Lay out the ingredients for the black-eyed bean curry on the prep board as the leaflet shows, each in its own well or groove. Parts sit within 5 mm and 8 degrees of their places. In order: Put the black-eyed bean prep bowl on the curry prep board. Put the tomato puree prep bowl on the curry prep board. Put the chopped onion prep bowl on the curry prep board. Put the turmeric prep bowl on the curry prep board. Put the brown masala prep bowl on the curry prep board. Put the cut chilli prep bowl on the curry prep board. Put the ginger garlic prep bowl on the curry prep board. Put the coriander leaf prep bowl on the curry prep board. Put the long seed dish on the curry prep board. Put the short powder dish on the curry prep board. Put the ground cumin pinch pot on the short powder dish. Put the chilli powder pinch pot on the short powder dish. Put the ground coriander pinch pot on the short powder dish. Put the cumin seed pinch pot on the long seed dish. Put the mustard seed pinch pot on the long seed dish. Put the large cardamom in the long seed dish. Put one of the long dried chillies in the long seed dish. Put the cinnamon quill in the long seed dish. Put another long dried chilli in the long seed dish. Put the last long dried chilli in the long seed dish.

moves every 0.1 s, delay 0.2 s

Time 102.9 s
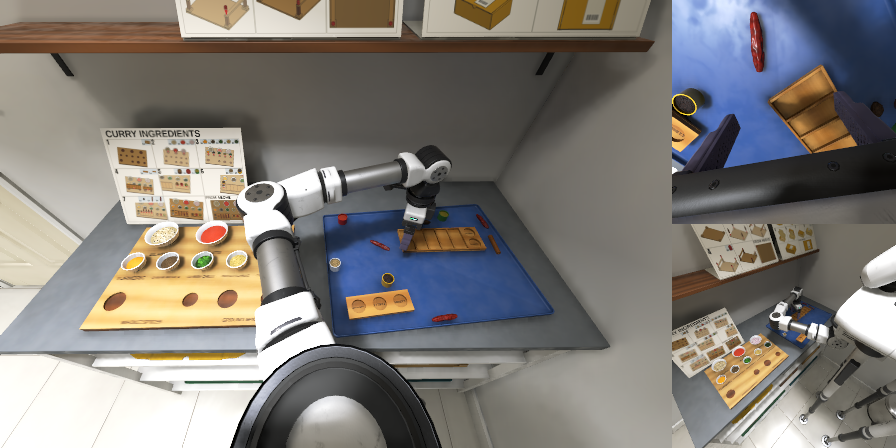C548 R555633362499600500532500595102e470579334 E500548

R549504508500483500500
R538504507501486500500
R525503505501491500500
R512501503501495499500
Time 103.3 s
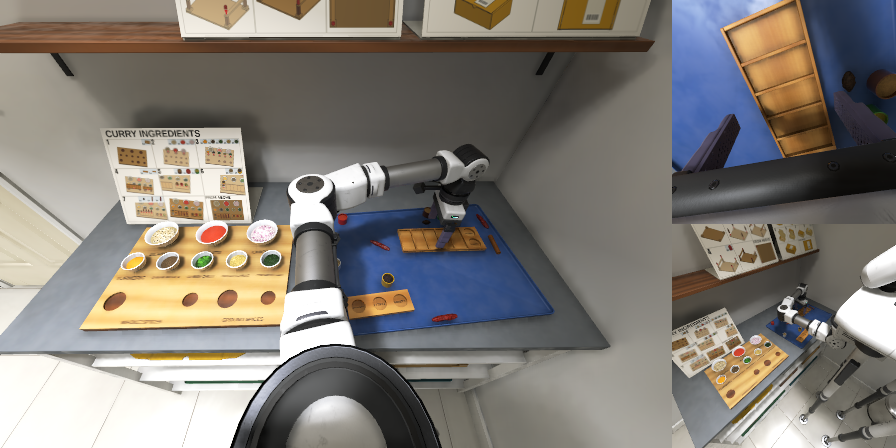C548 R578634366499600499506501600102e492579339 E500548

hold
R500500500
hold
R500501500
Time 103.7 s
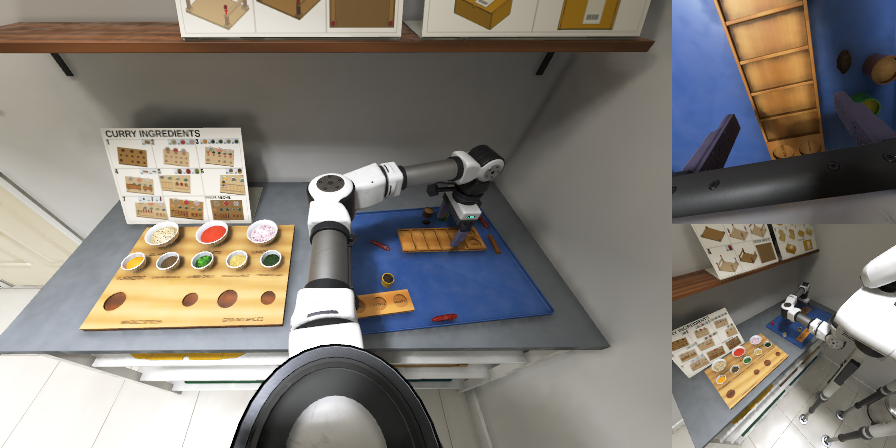C548 R584635367500600500497500600102e498579339 E500548

R500506500500501500500
R500513500
R500520500
R500523500
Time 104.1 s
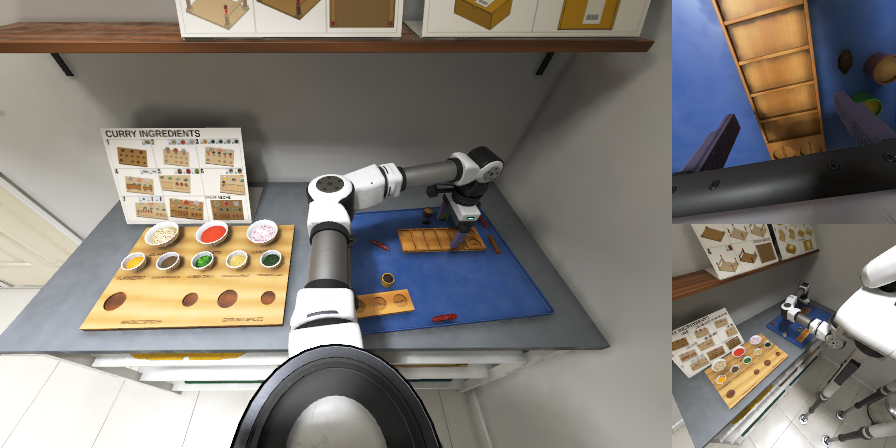C548 R585637367500600500497500600102e498580339 E500548

R501521500
R500515500500501500500
R500508499
hold
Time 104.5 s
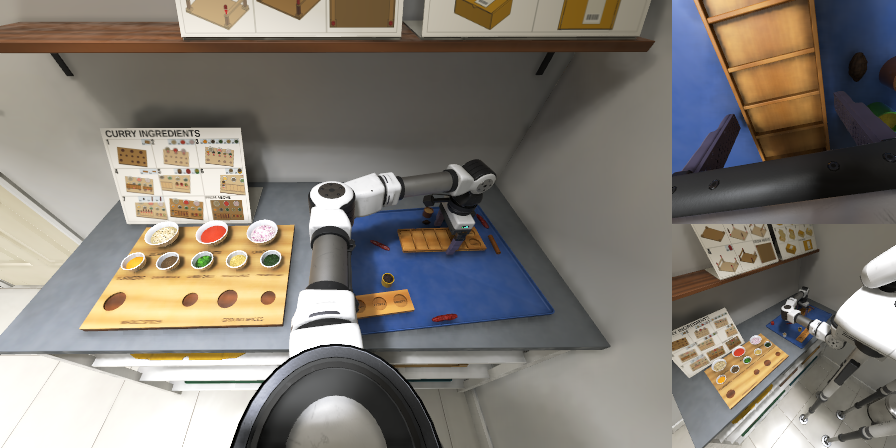C548 R585645367500600500498500600102e499584339 E500548

R500500500
R500500500500500500476
hold
R500500500
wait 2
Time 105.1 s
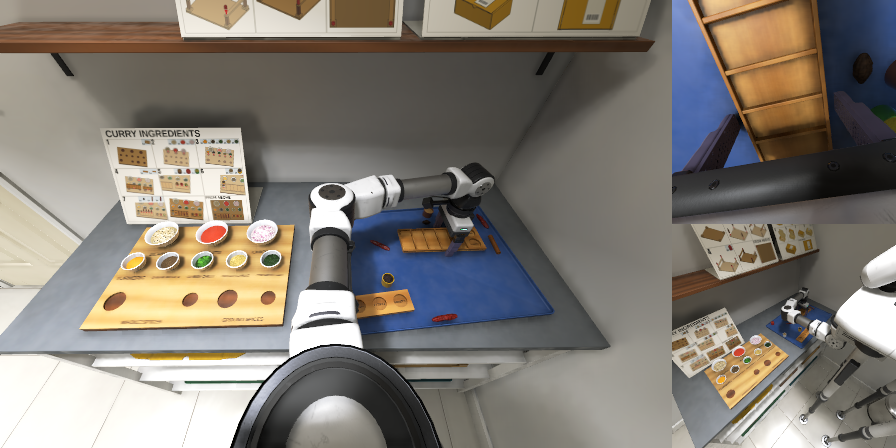C548 R585647367500600500498500600102e499585339 E500548

hold
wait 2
R500489500500500500490
R499477500500499500500
R493463499500497500500
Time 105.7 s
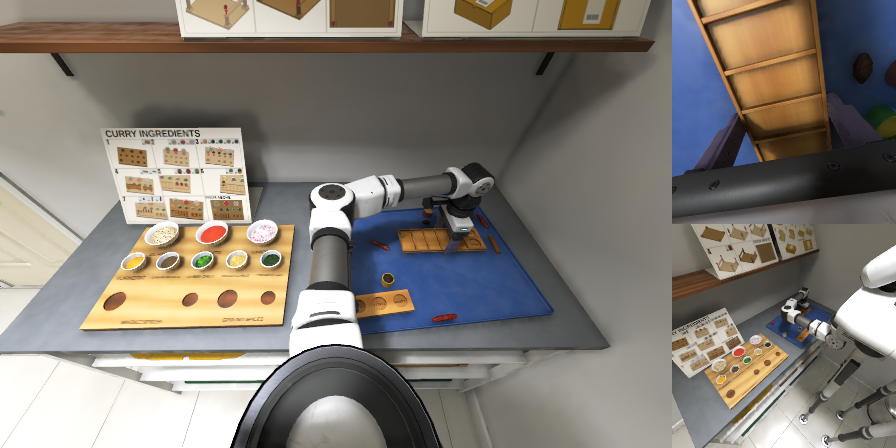C548 R585647367500600500498500600086e499585339 E500548

R484458497500493500500
R468466493500486500500
R453482489500479500500
R445494487499475500500e446502490
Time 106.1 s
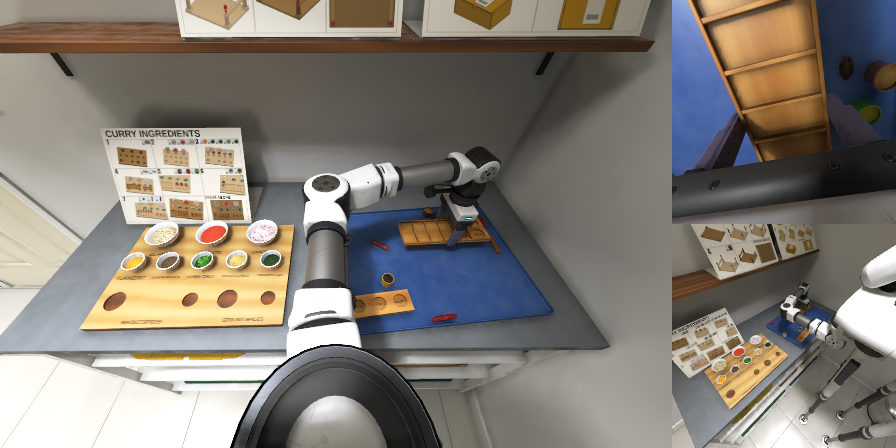C548 R582634366500600500494500600085e495578339 E500548

R443498486499475500500e445505486
R443500486499475500500
R443501486500474501500
R443500486499474501500
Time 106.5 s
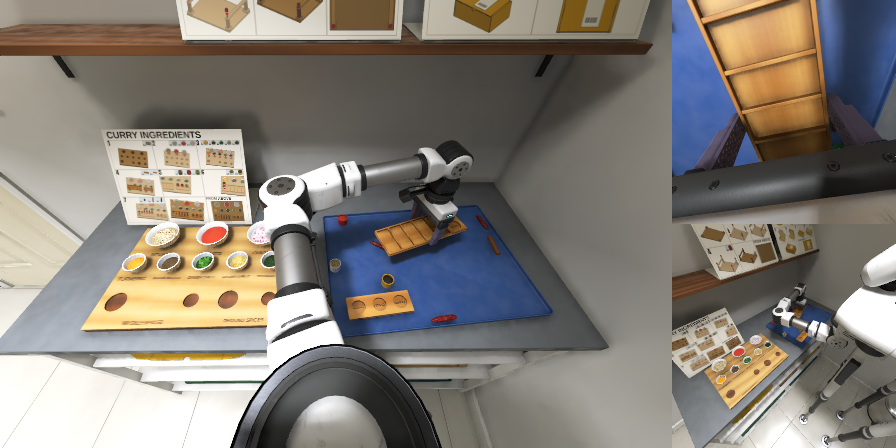C548 R561630362501600500462500592085e474578335 E500548

R442500485499475500500
R442500485500475500500
R442500486500474500500e453504464
R442500487499474500500e456505461
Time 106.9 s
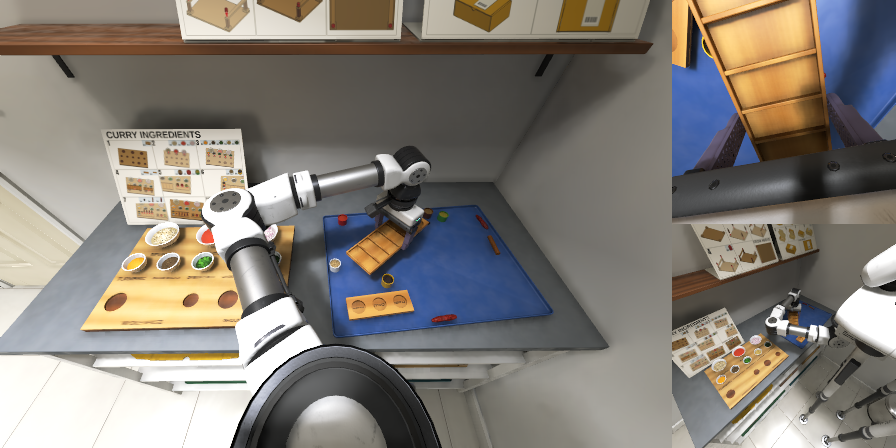C548 R537630356500600500431500573085e452579325 E500548

R442500487499475500500e459504458
R443499486500475501500e462501455
R443500485500475501500
R443500486500475500500
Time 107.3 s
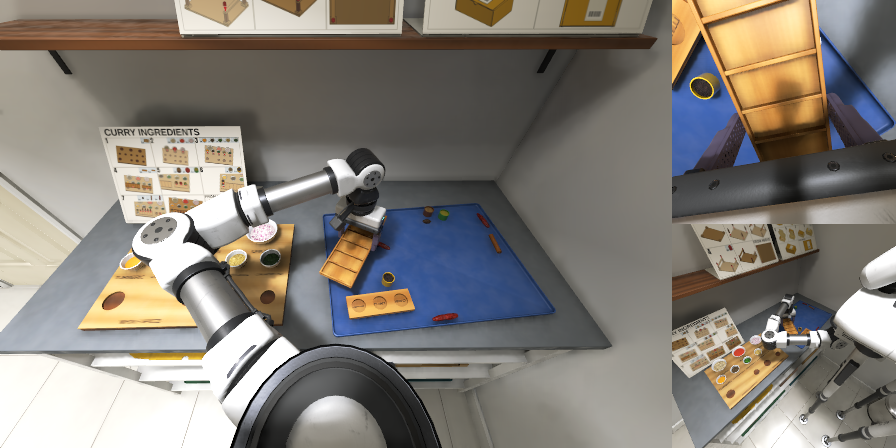C548 R513628350501600500410500543085e433579308 E500548

R442501486499475500500
R442499486499475500500
R443499485500475501500
R443500485500475501500e484504450
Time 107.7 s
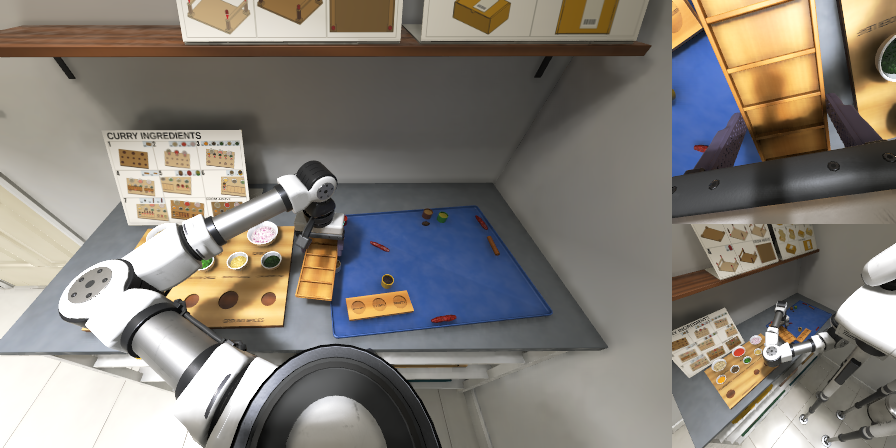C548 R489631345500600500400500508085e419582288 E500548

R443500486500475500500
R443500486500475500500
R443499486500475501500
R443501486499474501500
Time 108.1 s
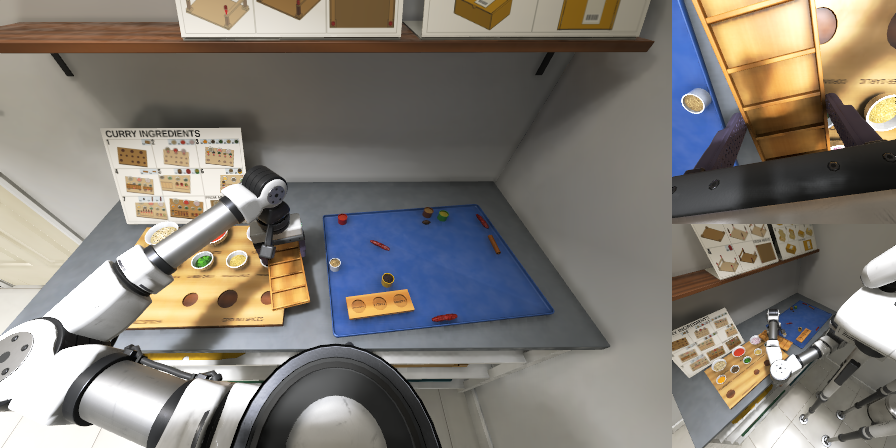C548 R465629339501600500404501472085e412581266 E500548

R443502486499474500500
R443502486500475500500
R443502485500475501500e501504470
R443502485500475501500
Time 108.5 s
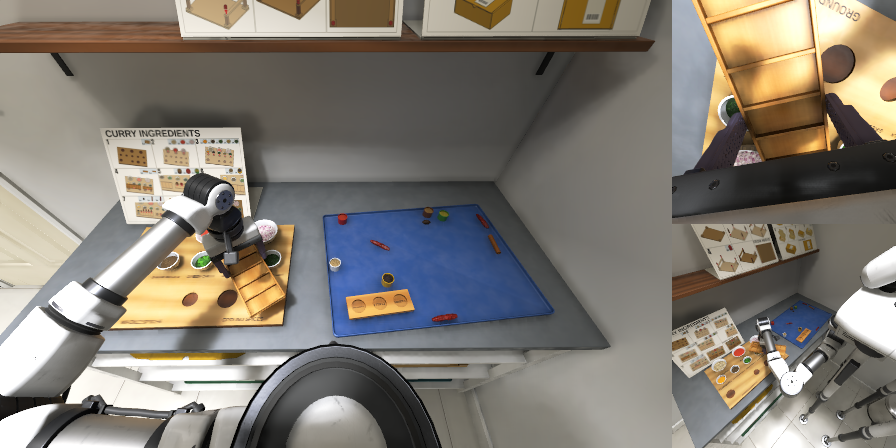C548 R442629333500600500421500439085e410581249 E500548

R443503486500475500500
R443502486500475500500
R443503485500475501500
R444503486500475501500
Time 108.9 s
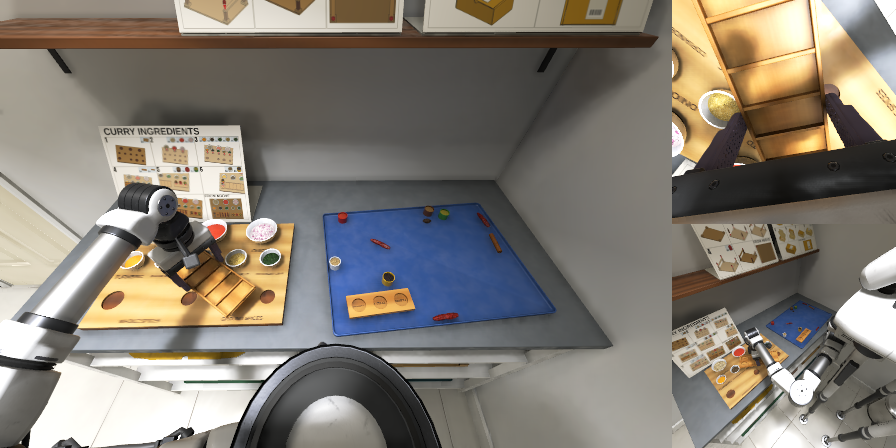C548 R418629328500600500448500415085e411581238 E500548

R444504486500475501500
R448509487500477501500
R455514489500481501500
R473519493500488500500
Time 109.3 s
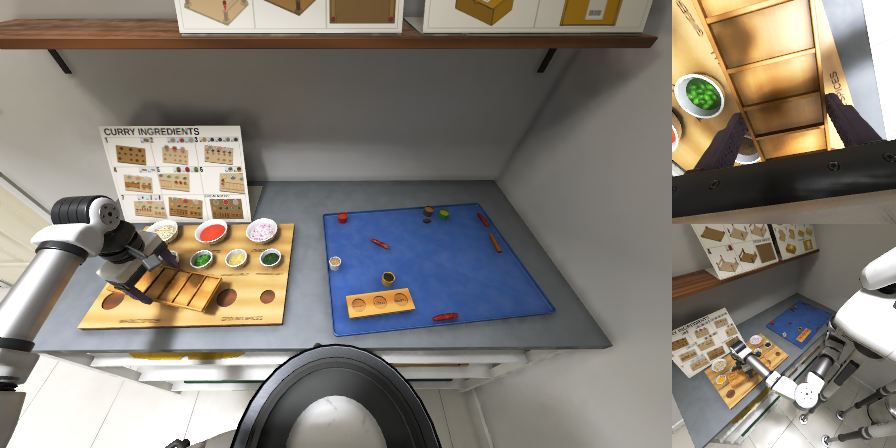C548 R394630322500600500482500402085e411580234 E500548

R489520498
R499513500500499501500
hold
R501500500
